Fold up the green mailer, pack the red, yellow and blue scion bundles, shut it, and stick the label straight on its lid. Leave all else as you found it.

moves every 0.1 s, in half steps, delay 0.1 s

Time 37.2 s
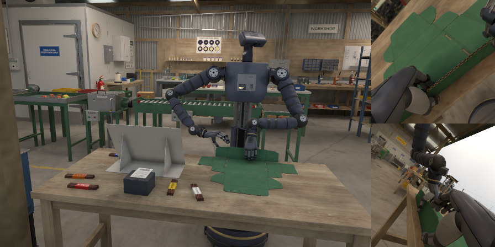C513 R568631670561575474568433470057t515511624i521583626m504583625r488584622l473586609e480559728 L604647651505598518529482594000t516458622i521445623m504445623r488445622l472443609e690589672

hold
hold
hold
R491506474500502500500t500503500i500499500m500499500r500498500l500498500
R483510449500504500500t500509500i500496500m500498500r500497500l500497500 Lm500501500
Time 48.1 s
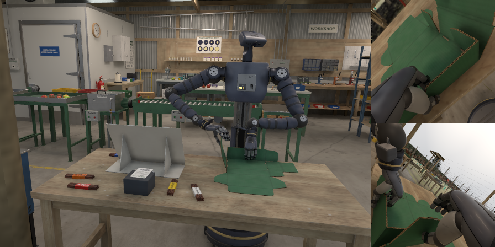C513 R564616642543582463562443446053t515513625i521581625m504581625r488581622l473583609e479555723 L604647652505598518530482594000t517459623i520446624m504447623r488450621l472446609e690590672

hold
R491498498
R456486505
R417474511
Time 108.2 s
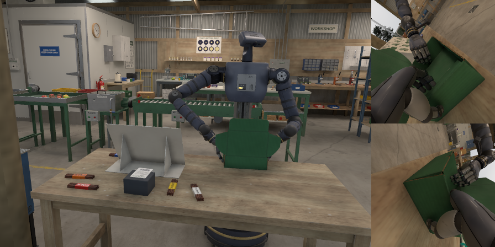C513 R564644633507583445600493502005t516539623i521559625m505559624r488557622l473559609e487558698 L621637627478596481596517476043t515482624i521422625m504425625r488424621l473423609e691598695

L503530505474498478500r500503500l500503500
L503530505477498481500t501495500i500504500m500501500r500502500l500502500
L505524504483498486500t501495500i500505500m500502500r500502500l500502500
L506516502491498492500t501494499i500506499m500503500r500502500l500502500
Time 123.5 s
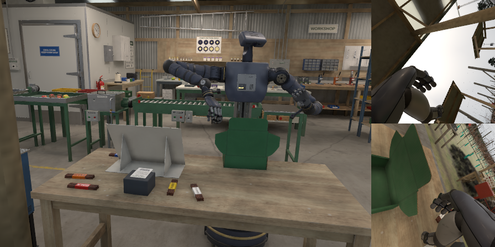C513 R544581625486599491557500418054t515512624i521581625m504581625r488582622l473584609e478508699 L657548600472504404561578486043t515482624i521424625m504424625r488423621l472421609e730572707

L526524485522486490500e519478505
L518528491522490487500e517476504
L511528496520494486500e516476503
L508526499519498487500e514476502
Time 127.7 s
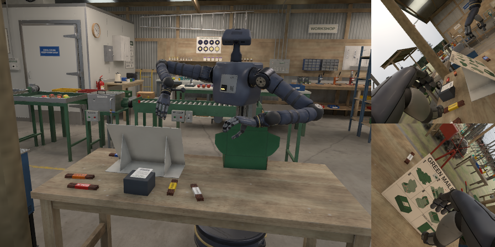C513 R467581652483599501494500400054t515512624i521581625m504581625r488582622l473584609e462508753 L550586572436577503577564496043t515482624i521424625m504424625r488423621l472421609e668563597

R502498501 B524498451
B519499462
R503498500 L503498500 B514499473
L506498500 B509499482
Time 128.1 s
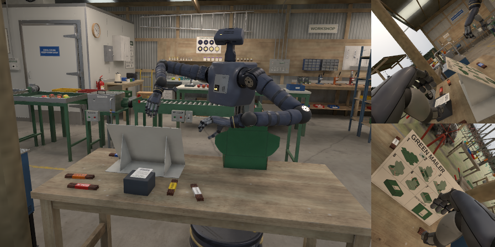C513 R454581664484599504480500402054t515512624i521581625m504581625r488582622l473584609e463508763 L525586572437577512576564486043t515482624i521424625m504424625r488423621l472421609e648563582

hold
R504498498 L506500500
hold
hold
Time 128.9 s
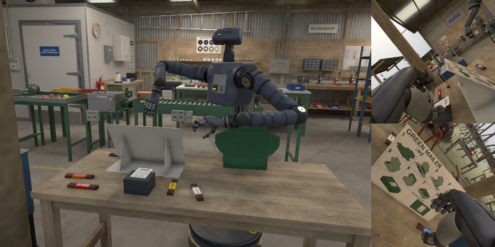C513 R452581665483599504479500402054t515512624i521581625m504581625r488582622l473584609e463508763 L522586572438577513576563484043t515482624i521424625m504424625r488423621l472421609e644562579

R417554490 L453540426496490473500
R417558490e487532478 L447558439499492470500i500498500m500498500r500498500l500498500
R423560492e485534469 L447568458499494467500
R431562494499502502500 L447572473499496467500t500502500i500498500m500498500r500498500
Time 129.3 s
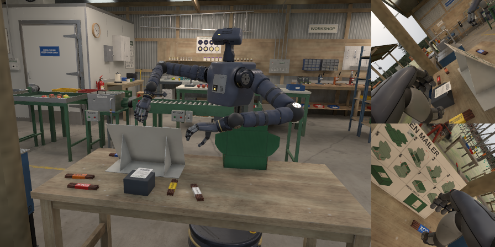C513 R435593664484599505478501402054t515512624i521581625m504581625r488582622l473584609e459514757 L512597558455589509588546488048t515485624i521422625m504421625r488421621l472419610e629558567

R434564494 L445574482499498470500l500499500
R437570494 L443578486499500470500i500498500
R440574494 L441580489495500469500l500499500
R443578494 L441580492493500468500t500501500m500499500r500499500l500499500
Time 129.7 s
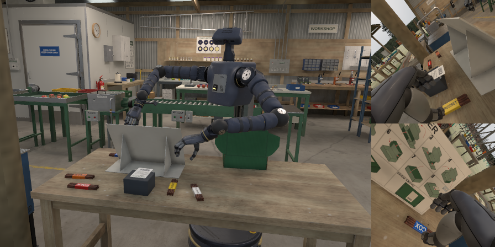C513 R421608662484599504478500403054t515512624i521581625m504581625r488582622l473584609e456522748 L501614554477597508596524489051t515486624i521420625m504420625r488420621l472418610e608566566

R446580496 L444580495492500469500
R446580496 L449574496490500471500
R447580495 L463554497491500477500
R451576496 L479530498493500486500
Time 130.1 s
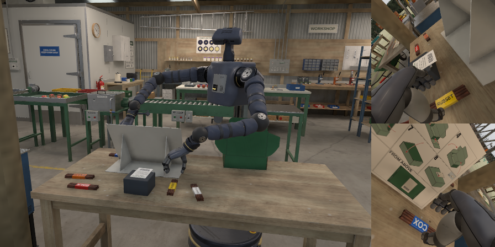C513 R410623661484599504477500403054t515512624i521581625m504581625r488582622l473584609e456533741 L491629553497600503599503488053t515487624i521419625m504419625r488419621l472417610e591570568

R472548500 L494514498
R492514501 L500504500
hold
L502498501
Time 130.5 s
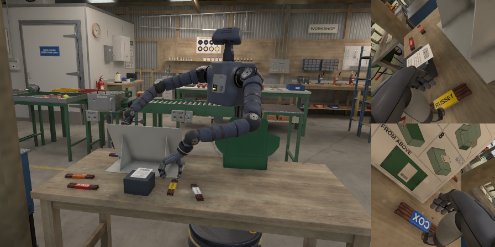C513 R403634661484599504477500403054t515512624i521581625m504581625r488582622l473584609e458545735 L488634552503600500599497488053t515487624i521419625m504419625r488419621l472417610e585571570

hold
hold
hold
R500500500
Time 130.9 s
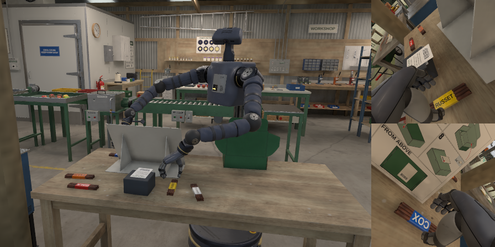C513 R403634661483599504478500403054t515512624i521581625m504581625r488582622l473584609e458545735 L488633552503600500599497488053t515487624i521419625m504419625r488419621l472417610e585571569

hold
hold
hold
R493524499500496500500 L501528498500502500500
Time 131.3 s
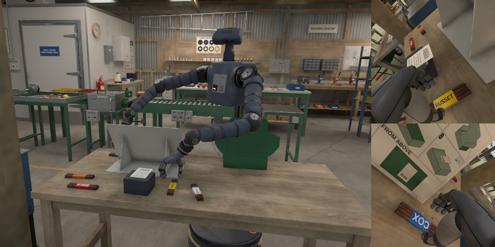C513 R403634661483599504478500403054t515512624i521581625m504581625r488582622l473584609e458545735 L488633552503600500599497488053t515487624i521419625m504419625r488419621l472417610e585571570

R488548498500490500500t500502500i500499500r500499500l500499500 L504554495500504500500m500501500r500501500
R493558499t500501500m500499500 L503558497500504500500i500501500
R496550499t500503500i500497500m500497500r500496500l500496500 L500544497t500497500i500503500m500503500r500503500l500503500
R500536500t500504500m500499500r500497500 L501532498500502500500t500495500i500502500m500501500
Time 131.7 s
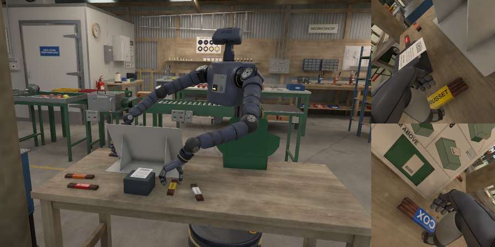C513 R401644660483599503482500402051t515514624i521580625m504580625r488580622l473582609e462556728 L489644551503600500599497485051t515487624i521420625m504420625r488420621l472417610e582574573

R502522501t500502500m500498500 L501520498t500497500i500502500m500502500l500502500
R502510501t500503500i500498500 L500508500t500496500i500502500
Rt500499500i500500501m501500500 Lt500501500i500501500
Rt500499500m500499500
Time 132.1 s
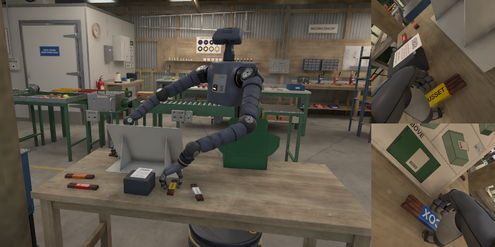C513 R402647660483599503482500402046t515517624i521578625m504578625r488579622l473580609e463559727 L489647551503600500599497485045t515482624i521423625m504422625r488422621l472419610e580575574

Rt500504500i500496500m500496500r500496500l500495500 Lt500497500i500504500m500504500r500504500l500503500
Rt500512500i500488500m500488500r500488500l500488500 Lt500489500i500512500m500512500r500512500l500511500
Rt500512500i500487500m500488500r500488500l500488500 Lt500489500i500512500m500512500
Rt500504500i500493500m500496500r500495500l500496500 Lt500496500i500501500m500504500r500506500
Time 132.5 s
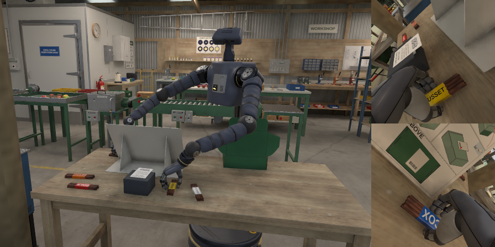C513 R402647660483599502482499402030t515525625i521571626m504569626r488569622l473570609e463559727 L489647551503600500599497485030t515476624i521432626m504432625r488431621l472428610e580575574

Rt500504499i500497499m500500499r500496500l500497500 Lt500497499i500501499m500498499r500503500l500504500
Rt501509498i500497499m500499499r500498500 Lt501492498i500503499m500499499
Rt501511497i500495498m500497499r500498499 Lt501490498i500505499m501501499r500501500
Rr500497499 Li500505499r500502500
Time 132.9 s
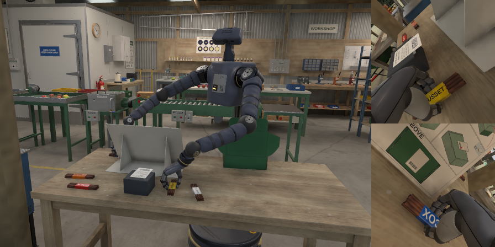C513 R402647660483599503482499402028t516526624i521570626m504569625r488567622l473567609e463559727 L489647551503600500599497485029t515475624i521431625m504431625r488433622l472432610e580575574

Rt500510497i500493498m500495499l500498500 Lt500491498i500507499m500503500l500502500
Rr500498499 Lt500491498
Ri500493499 Lr500503499
R500496503t499510498 L500492500t500490498
R499458502e479458524 L500456500
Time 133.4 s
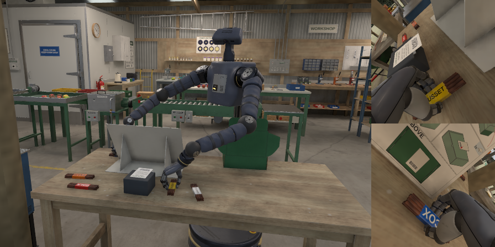C513 R402647660483599503482500402028t516526624i521570625m504568625r487567621l473565609e463558727 L489647551503600500599497485028t516475624i521431626m504432625r488433622l472434610e581574574

R497416500t499509498i500495499m500497499r500499500e467426543 L499416502
R500394503t499508498i500496499e468416547 L500394500
R503392503e478420542 L503394500
R502394501t500509498e484426534 L502396501
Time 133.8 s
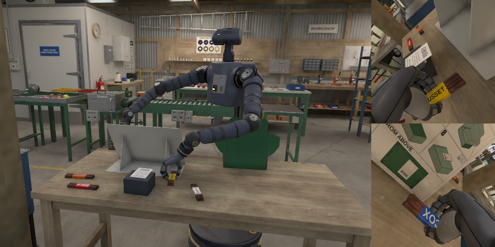C513 R401633660483598503482500402028t515526624i521569625m504568625r487567621l473565609e458546734 L489632551503600499599497485028t516475624i521432626m504432625r487434622l472434610e585570569

R501396498t500511498i500495499e490432531 L500398500
R500396500e494436529 L498400499
R500396500e496438523 L500410500
R500396500m501496499 L502444501
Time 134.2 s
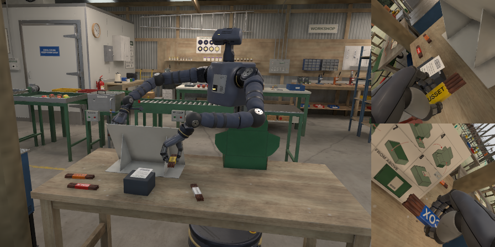C513 R401607661483598503482500402028t515526624i521569625m504569625r487567621l473565609e455527743 L489607551503600500599497485028t516475624i521432626m504432625r487434622l472434610e588561562

R500396500
R501396498
R500396500e504452514 L498502499
R500396500e504454508 Lt499490497
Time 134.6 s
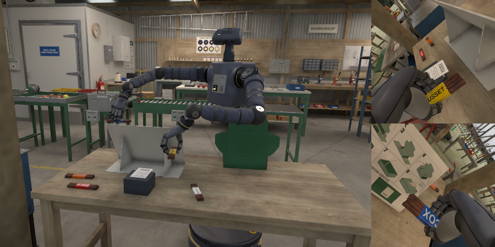C513 R402584661483598503482500402028t515526624i521569625m505569625r487567621l473565609e456517747 L489603551503600500599497485028t516475624i521432626m504432625r487434622l472434610e588560562

R500402500e505460507
R502440501
R500478500
hold
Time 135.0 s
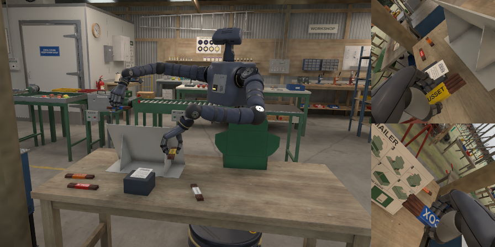C513 R402568661483598503482500402028t515526624i521569625m505569625r487567621l473565609e457512748 L489603551503600500599497485028t515475624i521432626m504432625r487434622l472434610e588560562

R498502499
hold
hold
hold
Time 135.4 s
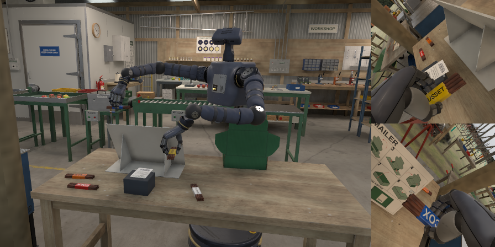C513 R401568660483599503482500402028t515526624i521569625m505569625r487567621l473565609e457512748 L489603551503600500599497485028t515475624i521432626m504432625r487434622l472434610e588560562

R504500501 L502498501
hold
hold
L503500500
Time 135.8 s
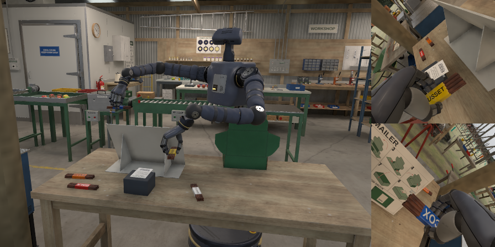C513 R402568661483599503482500402028t515526624i521569625m505569625r487567621l473565609e457512748 L489603551503600500599497485028t515475624i521432626m504432625r487434622l472434610e588560562

hold
R500498503 L499498502 B498500503
L499498502 B494500511
Lt499490498m500503499 B489500521
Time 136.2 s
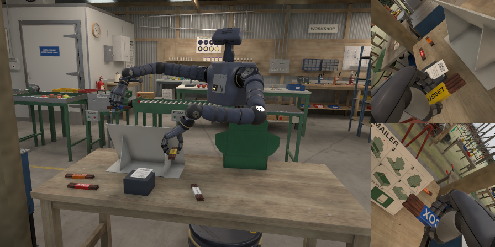C513 R403568658483599503484500401028t515526624i521569625m505569625r487567621l473565609e457512746 L492603550504600500599497486028t515475624i521432626m504432625r487434622l472434610e591560563

R505496497 B483500530
R508496496 L507498498 B477499537
B472499545
R504496501 L506498502 B469499551
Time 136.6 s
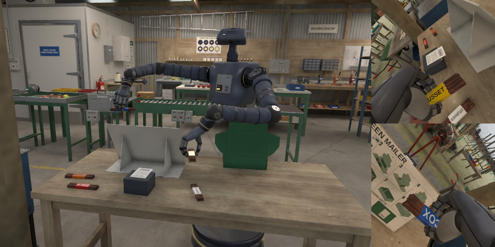C513 R417568638483599501498500400028t515526624i521569625m505569625r487567621l473565609e458512734 L520603544503600500600497500028t515475624i521432626m504432625r487434622l472434610e616560571

B466499557
L502498501 B463499564
R502500501 B461499569
B460499572
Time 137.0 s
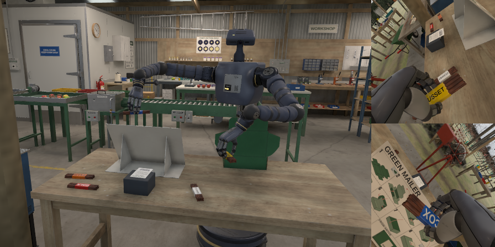C513 R444568616483599497518500402028t515526624i521569625m505569625r487567621l473565609e464512717 L564603546503600501598497521028t515475624i521432626m504432625r487434622l472434610e653560591

R504498501499498502500 B461498574
B462498574
B463499570
B466499564
